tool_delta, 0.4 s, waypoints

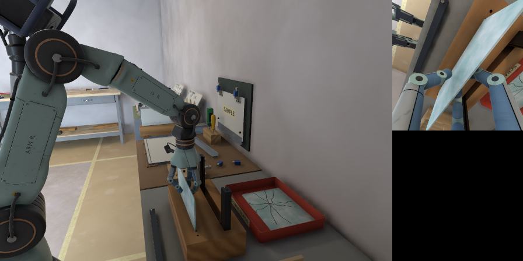R -41 412 672, -1 100 0, 96 1 28, 27, tips 0 -20 146, 19 11 146, -19 11 146. Base. Camera 1374, -1 30 95, 100 2 0

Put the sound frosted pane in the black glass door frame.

R500500500500500500488t500507500i494497500m506497500
